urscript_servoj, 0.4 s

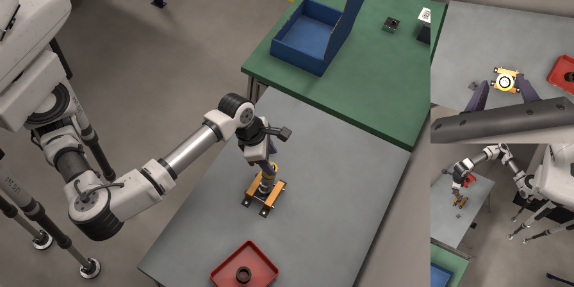R joints 38 108 -80 105 -92 79 52, 785 168 1018, 43 13 -89, 31 -95 1, 56. Torso joints 579. Base. Camera 877 -356 1932, -23 47 -85, 90 43 0
servoj([0.6634, 1.8792, -1.3944, 1.8265, -1.5986, 1.3717, 0.9052])
rq_move(125)
set_torso([0.579])
set_base([0.000, 0.000, 0.0000])

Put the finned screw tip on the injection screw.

servoj([0.4657, 1.9242, -1.4094, 1.6586, -1.4638, 1.4998, 0.7051])
